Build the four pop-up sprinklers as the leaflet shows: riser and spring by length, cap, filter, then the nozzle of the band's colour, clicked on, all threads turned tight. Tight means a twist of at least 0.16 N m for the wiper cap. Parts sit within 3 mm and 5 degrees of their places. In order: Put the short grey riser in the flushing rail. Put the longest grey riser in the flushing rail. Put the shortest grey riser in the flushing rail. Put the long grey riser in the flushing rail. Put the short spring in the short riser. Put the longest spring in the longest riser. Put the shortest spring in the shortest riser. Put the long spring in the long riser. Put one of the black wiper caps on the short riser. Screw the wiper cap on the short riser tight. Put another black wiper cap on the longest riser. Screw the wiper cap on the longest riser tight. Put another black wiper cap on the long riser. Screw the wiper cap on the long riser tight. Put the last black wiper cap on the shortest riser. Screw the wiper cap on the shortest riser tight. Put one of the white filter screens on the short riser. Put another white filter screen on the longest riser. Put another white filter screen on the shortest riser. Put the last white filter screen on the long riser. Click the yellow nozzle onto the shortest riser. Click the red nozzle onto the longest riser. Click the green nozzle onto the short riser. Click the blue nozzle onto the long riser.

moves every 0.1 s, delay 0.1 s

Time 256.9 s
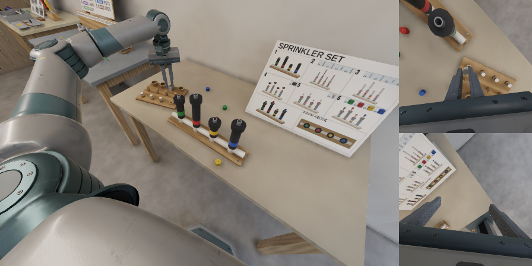C550 R642538308500600500509500400128e637483224 L464602413500600501403501477016e400546357

L521470461499478500500
L522473459499478500500e503488501
L523476458499477500500
L523480457499478500500
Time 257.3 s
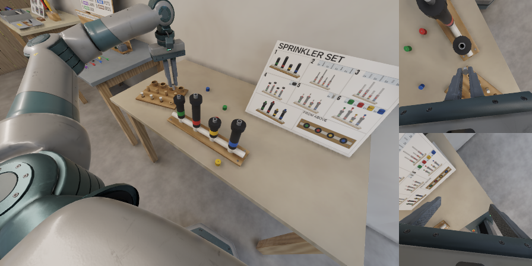C550 R642538308500600500509500400128e637483224 L471592400500600501412501452016e399543357

L521487461499480500500
L517493468499484500500
L511498479499490500500
L505499489499495500500
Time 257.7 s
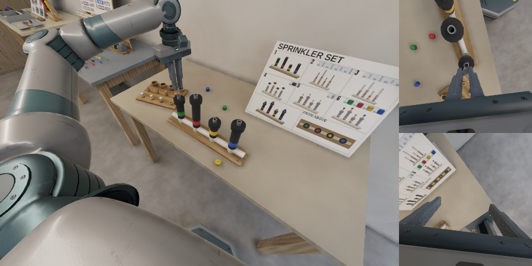C550 R642538309500600500509500400128e638483224 L478588388500600501426500433016e400540357

hold
hold
hold
L498503501
L497507503
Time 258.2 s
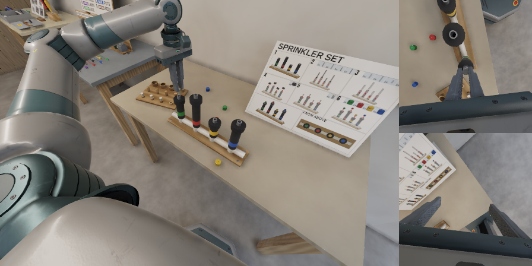C550 R642538309500600500509500400128e638483224 L478588386500600500427500431016e401540357

L496509503
L498508501
L499505499
hold
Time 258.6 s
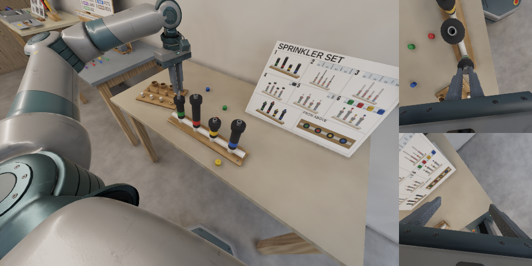C550 R642538308500600500509500400128e638483224 L477591387500600500427500431016e400542357

hold
hold
L499504499
L499509499
L499513499
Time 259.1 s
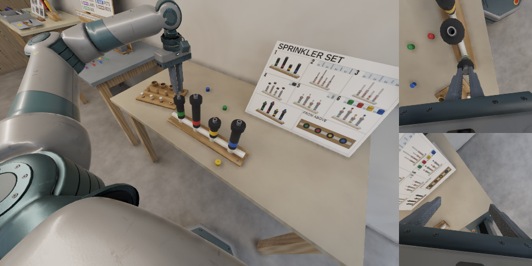C550 R642538308500600500509500400128e638483224 L477592387500600500427500431016e400542357

L500513499
L500509499
hold
hold
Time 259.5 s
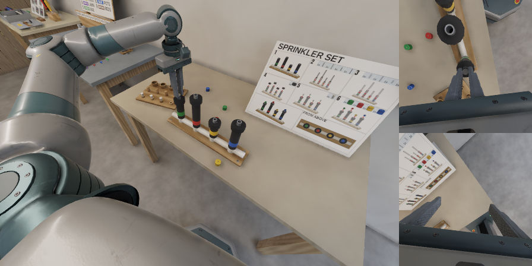C550 R642538308500600500509500400128e638483224 L477597387500600500427500431016e399544357

hold
L500499499500500500516
hold
hold
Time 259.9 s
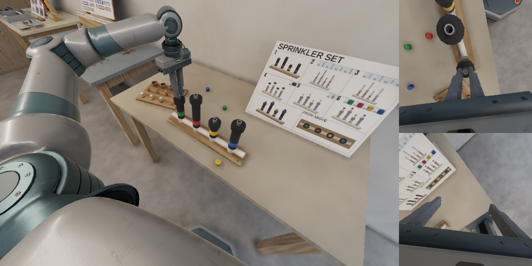C550 R642538308500600500509500400128e638483224 L477597387500600500427500431030e399544357

hold
L500497499
L499491500501499500500
L496486503501496500500
L489490511500489500503
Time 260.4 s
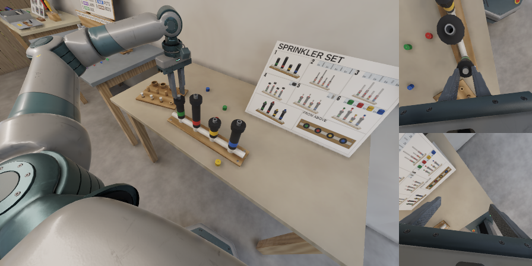C550 R642538308500600500509500400128e638483224 L477596387500600500427500431032e399544357

L481499521500480500500e495498497
L472511532500470500500e491501495
L465519540500463500500
L462524543500459500500
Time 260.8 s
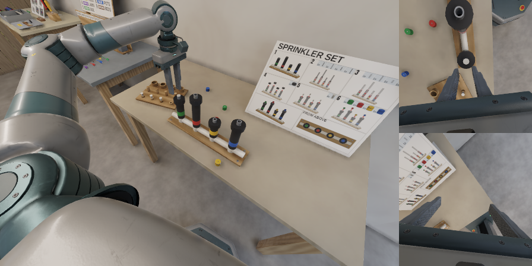C550 R642538308500600500509500400128e637483224 L472595394500600500443500418035e397543356

L461527544501458500500
L462529543501457500500
L463531542501457500500
L465535541501457500500
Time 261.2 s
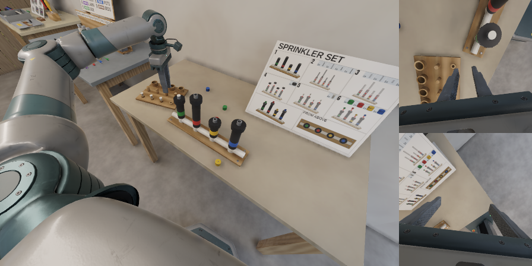C550 R642538309500600500509500400128e638483224 L459604409500600499488499401035e395546354

L467538539501458501500
L471542533501459501500e509512505
L477544527501462501500
L485541516501472500500
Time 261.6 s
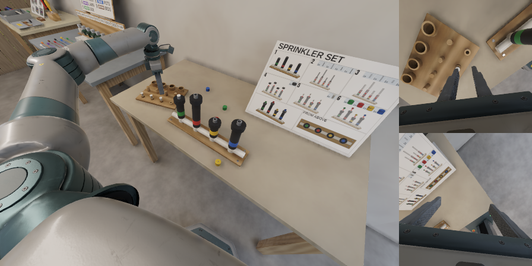C550 R642538308500600500509500400128e638483224 L448617423500600499538499408035e396551355

L493534508502484500500
L498521501501493500500
hold
hold
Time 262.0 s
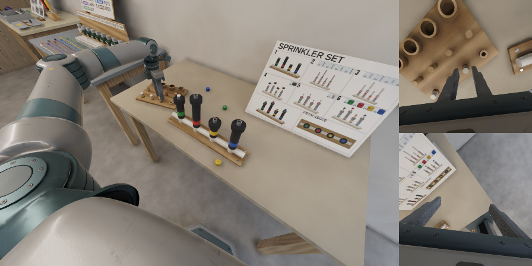C550 R642538308500600500509500400128e638483223 L444630427500600500560499420035e397555356

L501499499
hold
L500499499501500500479
hold
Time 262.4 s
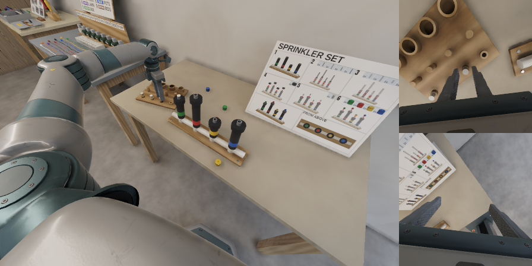C550 R642538308500600500509500400128e638483224 L444631427500600500561499421035e398555356

hold
hold
L500496499
L501485499500500500497
L501472499
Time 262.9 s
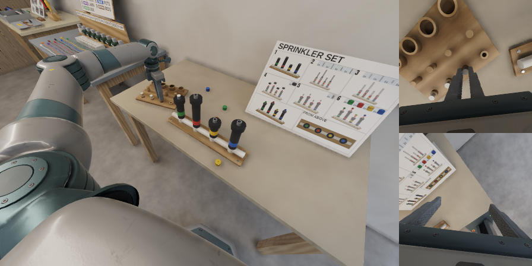C550 R642538308500600500509500400128e638483224 L444631427500600500561500421016e397555355

L503460496500499500500
L507455491500497500500
L517452482500495500500
L526453473500493501500
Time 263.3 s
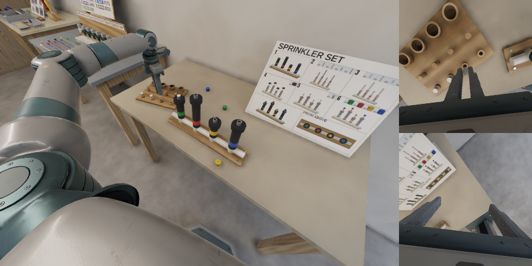C550 R642538308500600500509500400128e638483223 L445620426501600501562500421016e396552355

L533456465499492501500e503483501
L537459462499491500500
L539462459499491500500
L541464458499491500500
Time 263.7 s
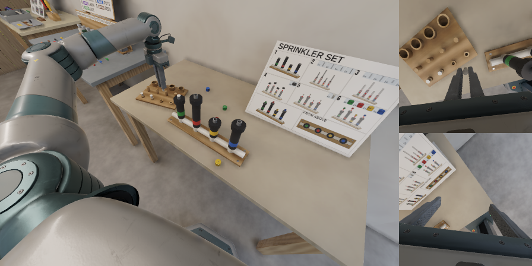C550 R642538308500600500509500400128e638483224 L454605417500600501569501427016e396546355

L542466457499491500500
L543467457499491500500
L543469456499492500500e519485509
L543469455499492499500
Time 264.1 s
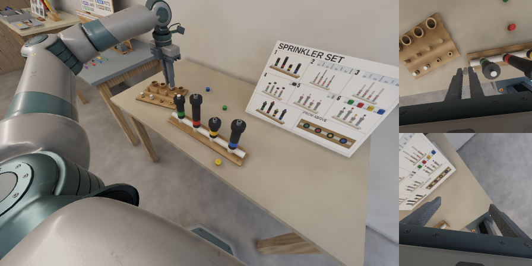C550 R642538308500600500509500400128e638483224 L468593403500600501576501435016e398542356

L543470455499491499500
L544471455499491499500
L544474455499491500500e530482511
L542476457499492500500e531474509
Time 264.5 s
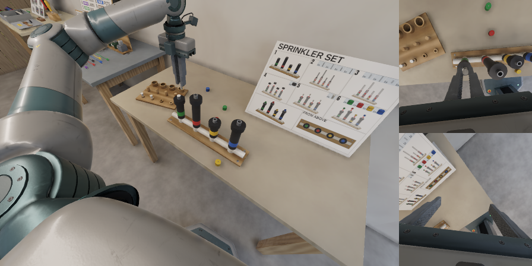C550 R642538308500600500509500400128e638483224 L483583388500600501583500444016e405537359

L536482463499493500500e525475506
L527488471499495500500
L516495482
hold
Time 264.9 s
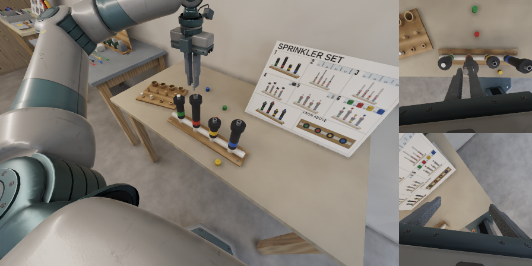C550 R642538308500600500509500400128e637483224 L495576375500600501587501451016e414529362

L501499497500499499500
hold
L499499498500500499500
hold
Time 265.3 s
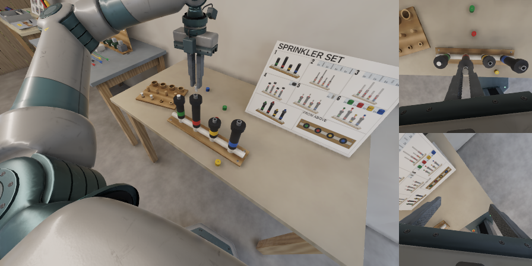C550 R642538308500600500509500400128e637483224 L497576373500600500588500452016e415528362

L499503497
L497507495
L497509495
L497508497
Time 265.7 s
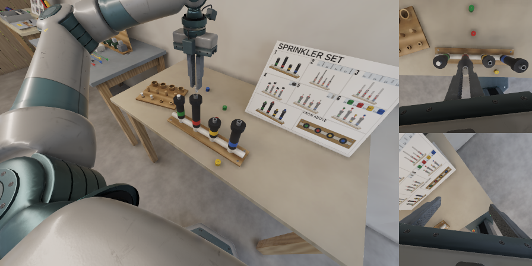C550 R642538308500600500509500400128e637483224 L497577372500600500588500452016e415529362

L499505498
L499502499
hold
hold
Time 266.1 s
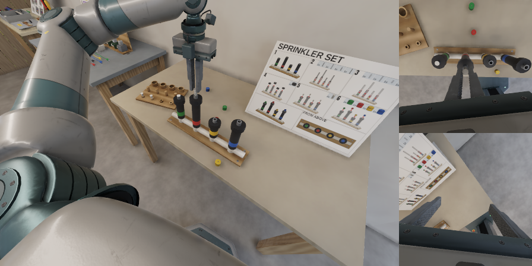C550 R642538308500600500509500400128e638483224 L497579372500600500588500452016e414530362

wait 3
L499499499
hold
hold
L499504499
L499509499
L500514499
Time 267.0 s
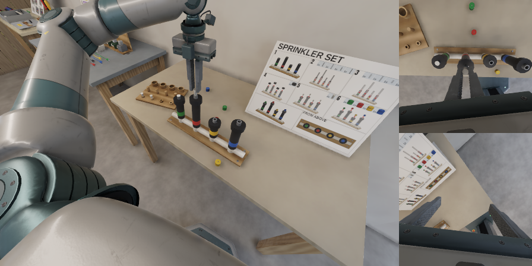C550 R642538308500600500509500400128e637483224 L496580372500600500588500452016e414531362

L500513499
L500509499
hold
hold
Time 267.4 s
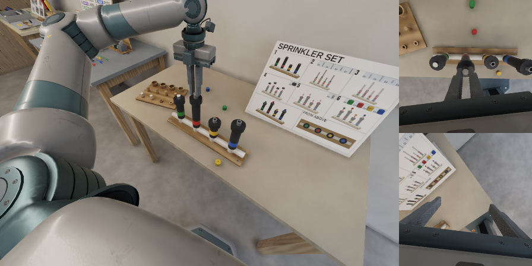C550 R642538308500600500509500400128e637483224 L496584372500600500588500452016e413533362

hold
L500499499500500500516
hold
hold
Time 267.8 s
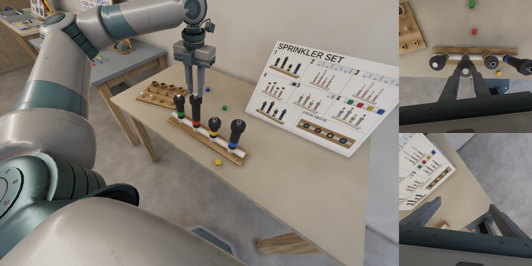C550 R642538308500600500509500400128e637483224 L496584372500600500588500452032e413533362

hold
L499498499
L498491500
L495484502500500500503
L486485511
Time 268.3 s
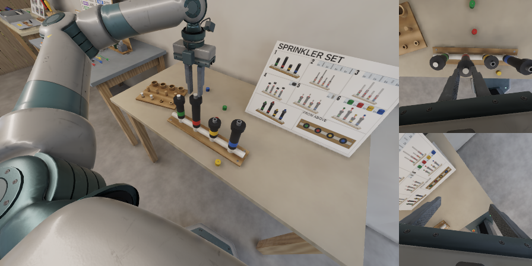C550 R642538308500600500509500400128e637483224 L496583372500600500588500452033e413533362

L475492521
L462502532
L454510540e472508489
L450516544
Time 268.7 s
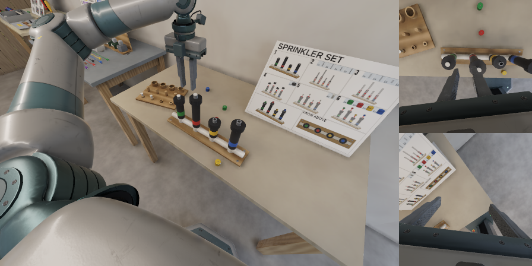C550 R642538308500600500509500400128e637483224 L487581380500600500588499452035e408533360

L449519544
L449522543
L450524543
L451525543
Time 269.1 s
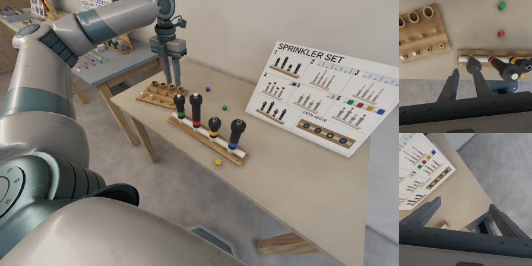C550 R642538309500600500509500400128e638483224 L470588395501600499588499452035e398537356

L452527542
L452528542e492510496
L452530541e494509497
L454532541e498508499
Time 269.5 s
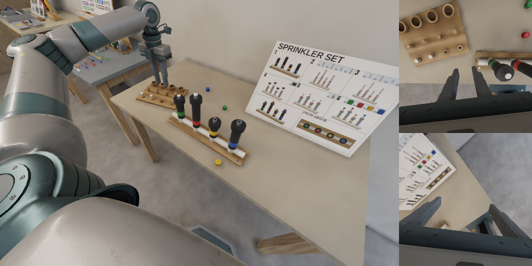C550 R642538308500600500509500400128e638483224 L454598410501600499588499452035e393542353

L455534540
L456538539
L459541537
L464546532
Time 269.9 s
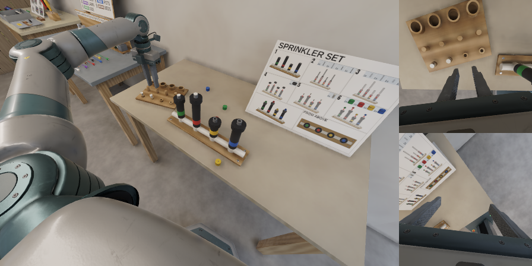C550 R642537308500600500509500400128e637483224 L438609424501600499588499452035e392544353

L471549526
L481546516
L491538508
L498523502
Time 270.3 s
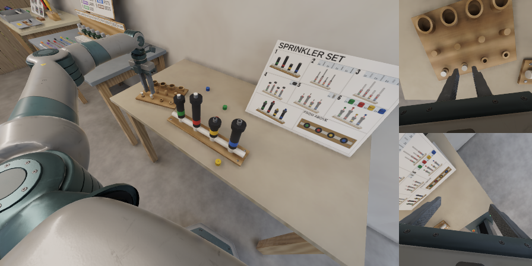C550 R642537308500600500509500400128e638483223 L429626433501600499588499452035e395551354

L501510500
hold
hold
hold
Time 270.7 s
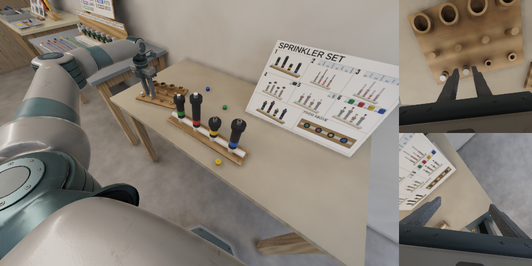C550 R642537308500600500509500400128e637483224 L429630433500600500588500452035e396553355

hold
hold
hold
L501498498
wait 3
L501499499500500500478
